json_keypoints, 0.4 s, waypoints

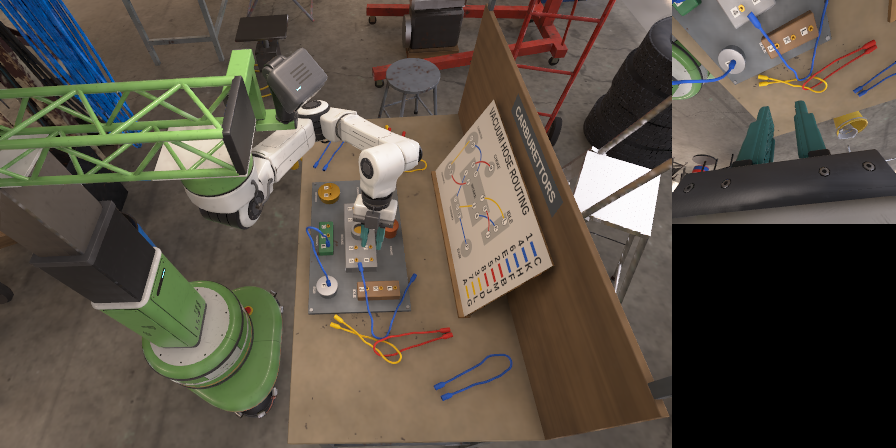R 629 -6 293, -8 -29 -95, 97 -26 0, 26. Base. Camera 592 -495 1125, -5 55 -84, 100 0 -7
{"arm": {"points": [638.7, 28.8, 407.5, 606.5, -0.2, 293.2, 651.3, -12.0, 293.0]}, "base": [0.0, 0.0, 0.000]}

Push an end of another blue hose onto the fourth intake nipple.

{"arm": {"points": [612.7, -42.8, 374.5, 565.0, -33.1, 262.4, 609.9, -38.4, 252.4]}, "base": [0.0, -0.1, 0.000]}
